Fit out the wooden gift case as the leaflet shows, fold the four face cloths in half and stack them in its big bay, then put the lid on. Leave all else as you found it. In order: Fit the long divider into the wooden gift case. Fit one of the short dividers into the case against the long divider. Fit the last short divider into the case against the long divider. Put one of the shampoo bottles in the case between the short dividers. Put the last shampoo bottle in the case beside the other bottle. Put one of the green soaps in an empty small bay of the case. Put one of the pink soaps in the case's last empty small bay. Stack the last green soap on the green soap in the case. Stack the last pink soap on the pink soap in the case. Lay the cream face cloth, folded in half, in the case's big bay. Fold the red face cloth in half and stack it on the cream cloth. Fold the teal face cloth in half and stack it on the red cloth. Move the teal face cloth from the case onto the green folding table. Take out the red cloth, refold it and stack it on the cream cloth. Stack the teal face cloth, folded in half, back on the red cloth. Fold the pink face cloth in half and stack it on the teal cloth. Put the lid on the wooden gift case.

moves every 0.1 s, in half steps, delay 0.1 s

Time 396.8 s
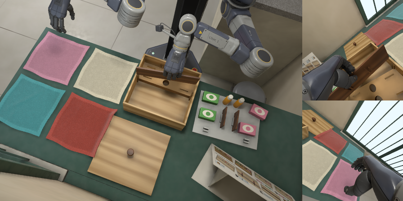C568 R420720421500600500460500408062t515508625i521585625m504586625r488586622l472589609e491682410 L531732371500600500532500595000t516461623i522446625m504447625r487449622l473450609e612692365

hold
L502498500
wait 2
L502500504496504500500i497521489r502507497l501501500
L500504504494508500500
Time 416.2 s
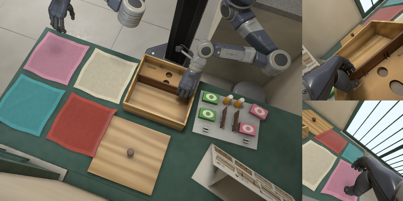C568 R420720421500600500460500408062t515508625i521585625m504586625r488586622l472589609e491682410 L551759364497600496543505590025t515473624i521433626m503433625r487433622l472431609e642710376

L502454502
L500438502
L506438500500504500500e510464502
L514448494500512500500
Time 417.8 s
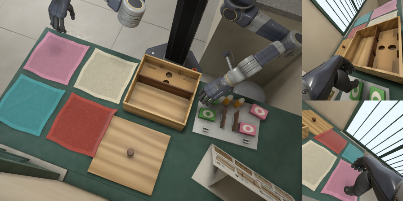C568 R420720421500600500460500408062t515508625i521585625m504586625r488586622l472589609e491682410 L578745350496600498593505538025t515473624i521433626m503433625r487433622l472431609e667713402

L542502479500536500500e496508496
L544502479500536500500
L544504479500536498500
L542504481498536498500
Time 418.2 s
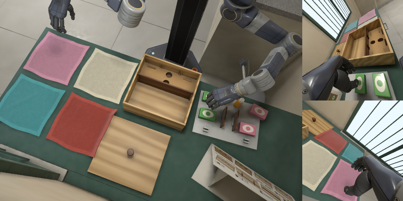C568 R420720421500600500460500408062t515508625i521585625m504586625r488586622l472589609e491682410 L588746345495600500599505512025t515473624i521433626m503433625r487433622l472431609e666715401

L542502481498536498500
L542502479500536498500
L542508479500534498500e484492476
L540522481500532500500e483494474
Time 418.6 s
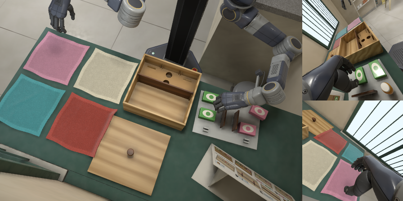C568 R420720421500600500460500408062t515508625i521585625m504586625r488586622l472589609e491682410 L597747340496600500599504485025t515473624i521433626m503433625r487433622l472431609e663715397

L538538483500530500500e482504478
L534554485500526498500e482514484
L524562490500520498500e484518488
L512560496
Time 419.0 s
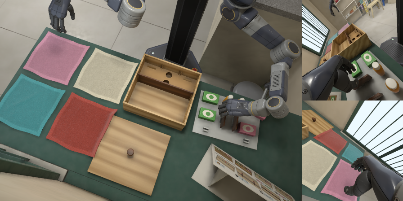C568 R420720421500600500460500408062t515508625i521585625m504586625r488586622l472589609e491682410 L605758337496600501594504466025t515473624i521433626m503433625r487433622l472431609e659717393

L504552500498504498500
L500540502
L500526502
L500510502
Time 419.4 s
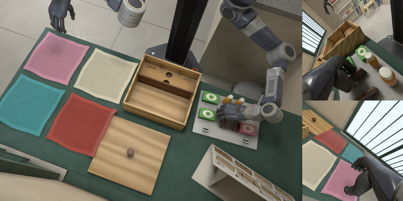C568 R420720421500600500460500408062t515508625i521585625m504586625r488586622l472589609e491682410 L605768336497600501593503464025t515473624i521433626m503433625r487433622l472431609e658722393

hold
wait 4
L498498504
hold
hold
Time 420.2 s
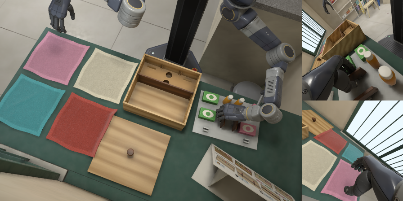C568 R420720421500600500460500408062t515508625i521585625m504586625r488586622l472589609e491682410 L605768337497600501593503464025t515473624i521433626m503433625r487433622l472431609e658722394

hold
Lt500496500i500506500m501505500r500505500l500506500
hold
Lt500496500i500507499m500505500r500505500l500506500
Lt500496500i500507499m500505500r500506500l500506500
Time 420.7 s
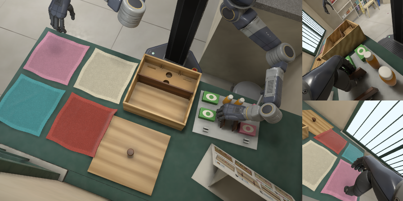C568 R420720421500600500460500408062t515508625i521585625m504586625r488586622l472589609e491682410 L605768337497600501593503464016t515470624i521439626m504438625r487438622l472437609e658722394

Li500506500m500505500r500505500l500506500
Lt499497500m500505500r500506500l501506500
Lt499496500i500505500m500505500r500506500l501506500
Li500506500m500505500r500506500
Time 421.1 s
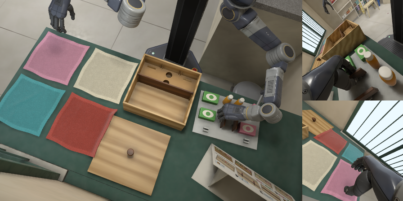C568 R420720421500600500460500408062t515508625i521585625m504586625r488586622l472589609e491682410 L605768337497600501593503464007t515466624i521445626m504444626r487445622l472444610e658722394

Lt500496500m500505500
Lt501494498i499505498m500501499r500505500l500503500
Lt503479492i499511494m500504497
Lt504467483i498517490m501507495
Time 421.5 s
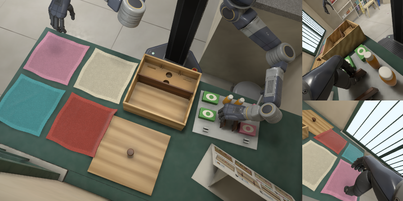C568 R420720421500600500460500408062t515508625i521585625m504586625r488586622l472589609e491682410 L605768337497600501593503464002t515464624i521447626m504447625r487450622l472448610e658722394

Lt505465482i498520490m501508496r501505498
Li497521490m501509496r502508496l500502500
Lt503467483i495521490r502509496
Li497522489
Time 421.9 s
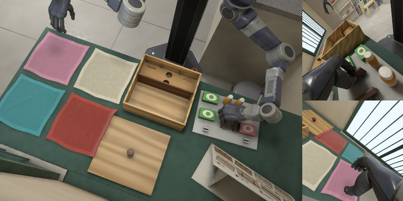C568 R420720421500600500460500408062t515508625i521585625m504586625r488586622l472589609e491682410 L605768337497600501593503464000t516462623i521446626m505448625r487450623l472450610e658722394

hold
L502492500r502506497
L502480502
L500468502
L500458502r502508496e504476496
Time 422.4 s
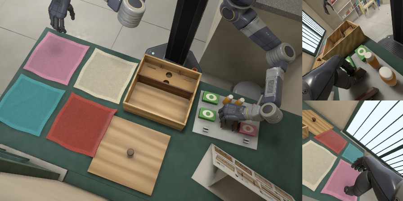C568 R420720421500600500460500408062t515508625i521585625m504586625r488586622l472589609e491682410 L605766337497600501593503464000t516462623i521446626m505448625r487450623l472450610e658721393

L498450504e504472494
L494446506e502474494
L486442510e500476492
L476440516e502476496
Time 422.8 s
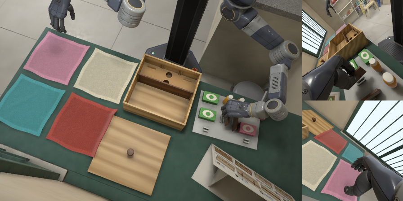C568 R420720421500600500460500408062t515508625i521585625m504586625r488586622l472589609e491682410 L604755337497600501593503464000t517462623i521446626m505449624r488453622l472450610e659715392

L468442521e500478494
L459444527e498480492
L451452533e496486492
L445462539e496490494
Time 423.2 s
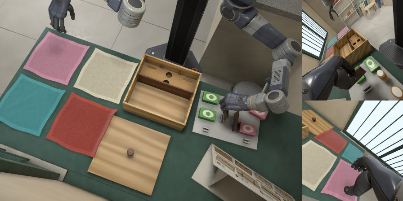C568 R420720421500600500460500408062t515508625i521585625m504586625r488586622l472589609e491682410 L597743342497600501593503464000t517462623i521446626m505449624r488453622l472450610e660710391

L439476543500502502500t501468483i498523489m499507496r501505497e494494492
L437488547e492496490
L435496549500502500500e488502488
L433496549500502500500e486504486
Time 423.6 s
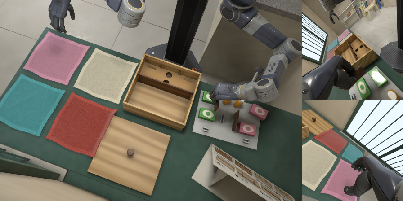C568 R420720421500600500460500408062t515508625i521585625m504586625r488586622l472589609e491682410 L583738351497600501593503463000t516462623i521446626m504449624r488453621l472450610e658710390

L433498549500502502500e484502484
L433500549t501468484i498524488m501506497r500504498e482500482
L433498549500502500500e478498478
L433498551500504500500e473498473
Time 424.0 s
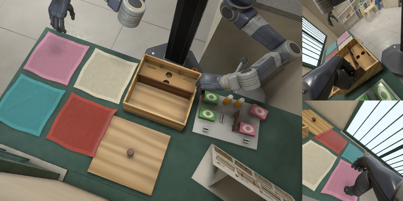C568 R420720421500600500460500408062t515508625i521585625m504586625r488586622l472589609e491682410 L569738361497600501592503462000t516462623i521446626m504449624r488453621l472450610e654709386

L433498551e469494471
L433498549500502502500e467494471
L435498549500502502500e461490469
L435498549500502500500e457490467
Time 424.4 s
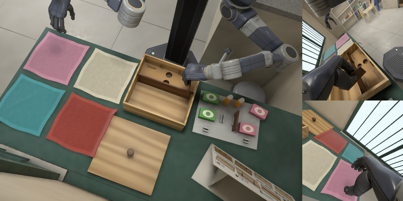C568 R420720421500600500460500408062t515508625i521585625m504586625r488586622l472589609e491682410 L554738371497600501592503460000t516461623i520445626m504449624r487453621l472450610e647707380

L435498549500502500500e453490467
L437498547500502502500t500469484e453490471
L441500543500502502500e453488473
L443506541e452492475
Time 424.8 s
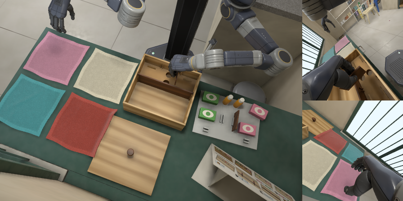C568 R420720421500600500460500408062t515508625i521585625m504586625r488586622l472589609e491682410 L540738381497600501591503458000t516461623i520445626m504449624r487453621l472450610e637704373

L447508535e450496477
L455510527e454498481
L464512519e462500487
L470508515e470500489
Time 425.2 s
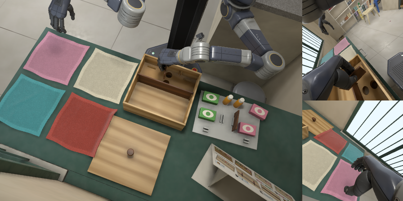C568 R420720421500600500460500408062t515508625i521585625m504586625r488586622l472589609e491682410 L529740388497600501591503458000t516461623i520445626m504449624r487452621l472450610e628704369

L480506514e478500494
L492504508500502500500e492504496
hold
hold
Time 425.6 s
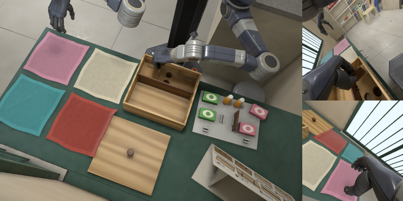C568 R420720421500600500460500408062t515508625i521585625m504586625r488586622l472589609e491683410 L525742390497600501590503457000t516461623i520445626m504449624r487452621l472450610e625703368

Lt499469484i498525487
hold
hold
L502500502
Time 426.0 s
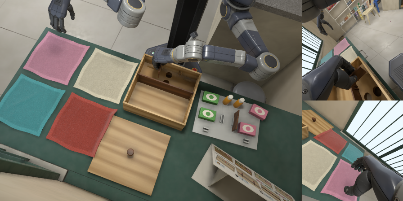C568 R420720421500600500460500408062t515508625i521585625m504586625r488586622l472589609e491683410 L525741390497600501590503457000t516462623i522446626m504448625r487452622l472450610e625703368

Li497523488
L502500500
hold
hold
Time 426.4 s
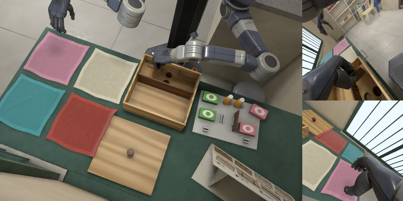C568 R420720421500600500460500408062t515508625i521585625m504586625r488586622l472589609e491683410 L525742389497600501590503457000t515462623i521446626m504448625r487451622l472450610e625703368

L502500502500502502500
L502504504502506502500
L502504504502508502500
L500506502502508502500
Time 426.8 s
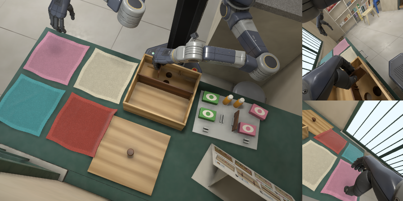C568 R420720421500600500460500408062t515508625i521585625m504586625r488586622l472589609e491683410 L525742390496600502589505455000t515462623i521446626m504448625r487451622l472450610e625705368

L500504502502508502500
L502504504502508502500t499470485i498524488r502506497
hold
L500500502
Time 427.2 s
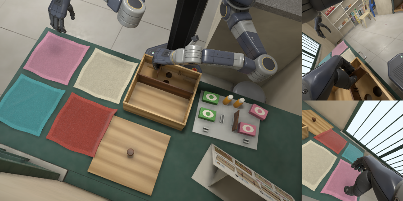C568 R420720421500600500460500408062t515508625i521585625m504586625r488586622l472589609e491683410 L525743390495600504586507450000t515462623i521446626m504448625r487451622l472450610e625708368

hold
hold
hold
L502500502502502502500
L504502502
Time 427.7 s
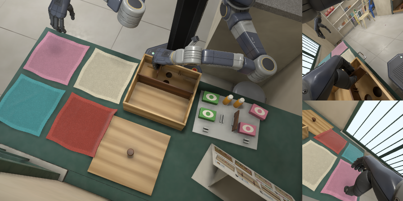C568 R420720421500600500460500408062t515508625i521585625m504586625r488586622l472589609e491683410 L525744390494600505586507449000t515462623i520446626m504448625r488451622l472450610e625708368

L502506502
L502510502t498470485i498525487
L500510502
L502510502
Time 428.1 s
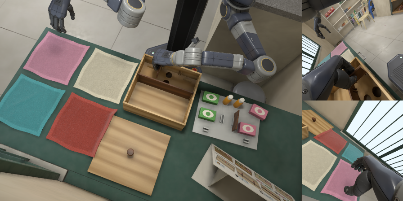C568 R420720421500600500460500408062t515508625i521585625m504586625r488586622l472589609e491683410 L525745390494600505586508449000t515462623i522446626m504448625r488451622l472450610e625710368

L502510502
L502510502
L500510502
L500510502
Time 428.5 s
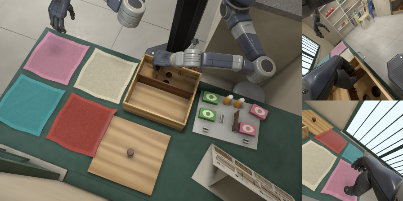C568 R420720421500600500460500408062t515508625i521585625m504586625r488586622l472589609e491683410 L525748390494600505586508449000t515462623i522446626m504448625r487451622l472450610e625711369

L502510502
L502510500
L502510500e502500500
L500510502
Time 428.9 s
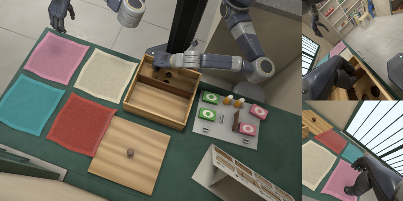C568 R420720421500600500460500408062t515508625i521585625m504586625r488586622l472589609e491683410 L525750390494600505586508449000t515462623i522446626m504448625r487451622l472450610e625712369

L500510502
L500510502
L502510502
L502510502
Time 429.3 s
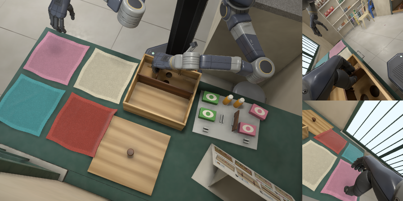C568 R420720421500600500460500408062t515508625i521585625m504586625r488586622l472589609e491683410 L525753390494600505586508449000t515462623i522446626m504448625r487451622l472450610e626714369

L502510502
L502510502
L502510502
L502510502
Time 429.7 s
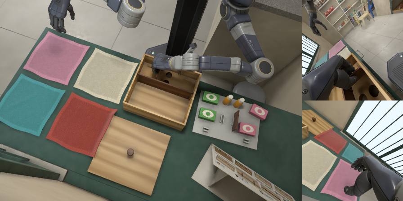C568 R420720421500600500460500408062t515508625i521585625m504586625r488586622l472589609e491683410 L525755390494600505586508449000t515462623i522446626m504448625r488451622l472450610e626715369

L502512502
L502512502
L502510502
L502510502
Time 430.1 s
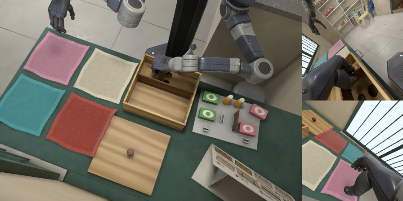C568 R420720421500600500460500408062t515508625i521585625m504586625r488586622l472589609e491683410 L525758390494600505586508449000t515462623i522446626m504448625r488451622l472450610e626717370

L502510502
L502510502
L502510500
L502512500
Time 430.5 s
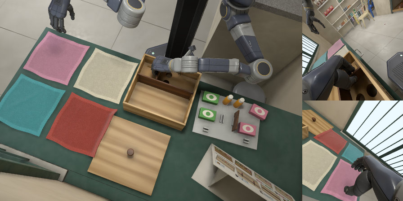C568 R420720421500600500460500408062t515508625i521585625m504586625r488586622l472589609e491683410 L525760390494600505586508449000t515462623i522446626m504448625r488451622l472450610e626718370

L502512502e500504502
L502510502
hold
L502506500500502500500
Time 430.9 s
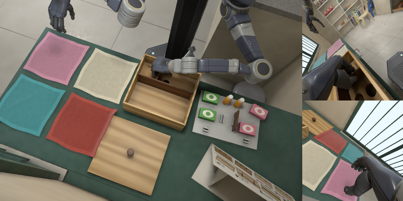C568 R420720421500600500460500408062t515508625i521585625m504586625r488586622l472589609e491683410 L525761390493600505586508449000t515462623i522446626m504448624r488451622l472450610e626718370

hold
L500500500500500500500
hold
L502500502
L502500502m501505497r501507496
hold
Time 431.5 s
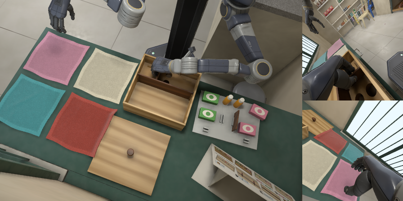C568 R420720421500600500460500408062t515508625i521585625m504586625r488586622l472589609e491683410 L525761390493600505586508449000t515462623i522446626m504448624r487452622l472450610e626719370

hold
Lt499472487i497523488m500505498r502506497
L502500502t498486495i498512495m500503499r501503499
Lt500501500i500499500m500499500r500499500
Lt500501500i500498500m500498500r500498500l500498500
Lt500503500i501497500m500497500r500497500l500496500
Lt500503500i501497500m500496500r500496500l500495500
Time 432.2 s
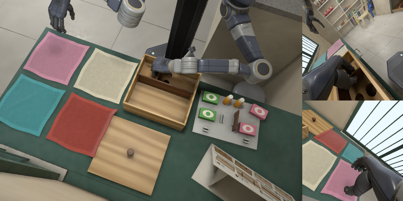C568 R420720421500600500460500408062t515508625i521585625m504586625r488586622l472589609e491683410 L525761390493600505586508449004t515464624i521444626m504446625r487450622l472450610e626719370

Lt500509500i500489500m500490500r500490500l500487500
Lt500506500i500492499
Li499495499r501492499l500493500
Lr500493500l500494500
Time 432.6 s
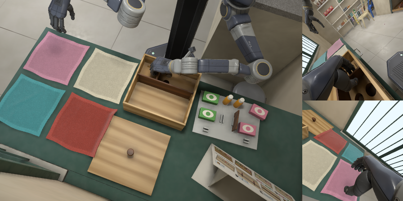C568 R420720421500600500460500408062t515508625i521585625m504586625r488586622l472589609e491683410 L525761390493600505586508449020t515471624i522435625m504437625r487440622l472437610e626719370

Lr500495500
Lm500499500
hold
L502488502
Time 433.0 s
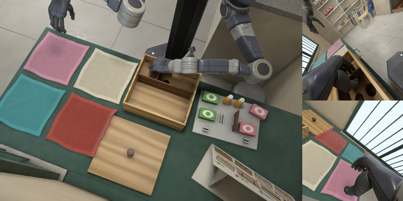C568 R420720421500600500460500408062t515508625i521585625m504586625r488586622l472589609e491683410 L525761390493600505586508449021t515471624i521435625m504436625r487435622l472433610e626719370

L502472502
L500454502
L500440502
L508436496e500464494
